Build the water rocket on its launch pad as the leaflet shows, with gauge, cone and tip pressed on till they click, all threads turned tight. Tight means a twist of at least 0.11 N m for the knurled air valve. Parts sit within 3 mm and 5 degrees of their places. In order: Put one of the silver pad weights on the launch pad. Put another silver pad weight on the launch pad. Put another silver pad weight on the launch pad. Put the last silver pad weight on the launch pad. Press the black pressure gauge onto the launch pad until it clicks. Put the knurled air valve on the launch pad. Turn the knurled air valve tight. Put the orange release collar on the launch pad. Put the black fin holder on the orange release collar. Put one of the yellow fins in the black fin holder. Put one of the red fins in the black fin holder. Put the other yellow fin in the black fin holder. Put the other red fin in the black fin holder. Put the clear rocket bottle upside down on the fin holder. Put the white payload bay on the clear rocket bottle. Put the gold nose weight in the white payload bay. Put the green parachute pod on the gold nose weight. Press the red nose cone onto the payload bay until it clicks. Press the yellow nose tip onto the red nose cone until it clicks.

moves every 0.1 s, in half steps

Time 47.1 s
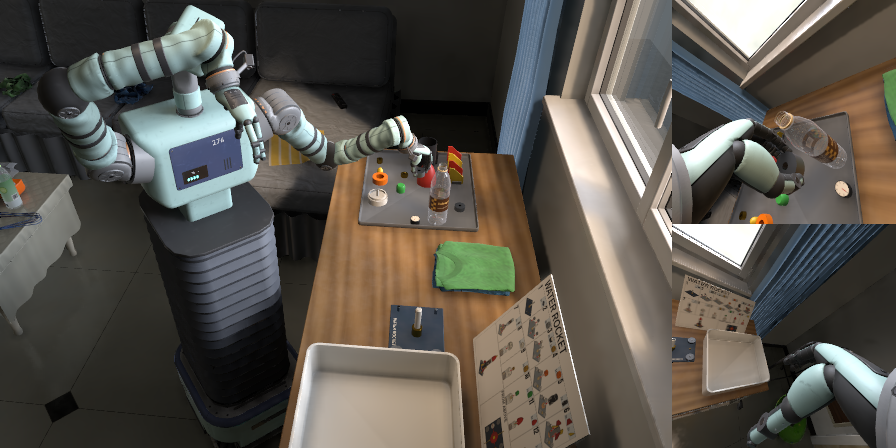C539 R452651494500600500554500416081t513490603i518589604m503590605e367622498 L560756620501600501417501444026t513480604i518442605m503440605e486752642

L501494380498526502500
L501498380498526500500e533506444
L502502382498526500500e531500452
L500506382498526500500e533498452
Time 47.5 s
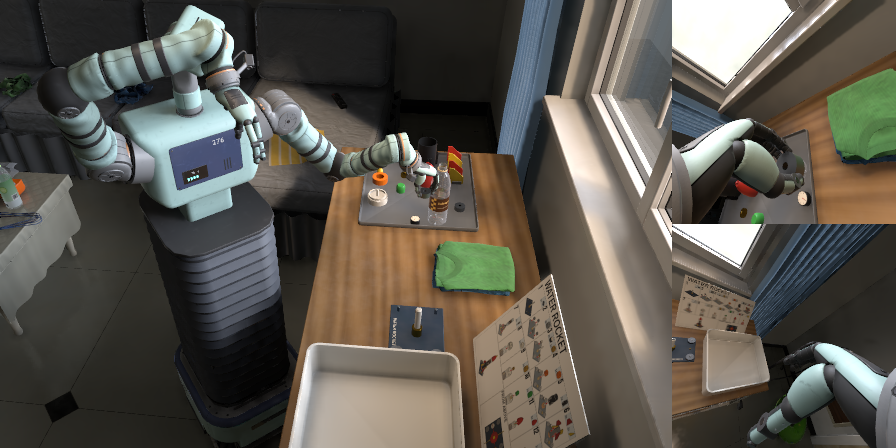C539 R452651494500600500554500416081t513490603i518589604m503590605e367622498 L561757593500600501408500461026t513480604i518442605m503440605e493754629

L500510382498524500500e533496452
L500512382498524500500e532492454
L500516382498526500500
L500522384498526500500
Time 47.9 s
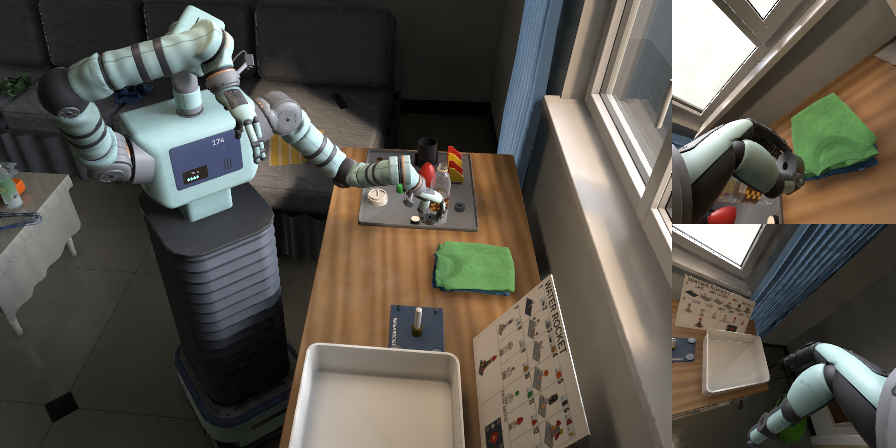C539 R452651494500600500554500416081t513490603i518589604m503590605e367622498 L561761566500600501402500479026t513480604i518442605m503440605e500752618

L500528388498524500500
L502534390498524500500
L500542392498524498500e528480458
L500550394496524498500e524480457
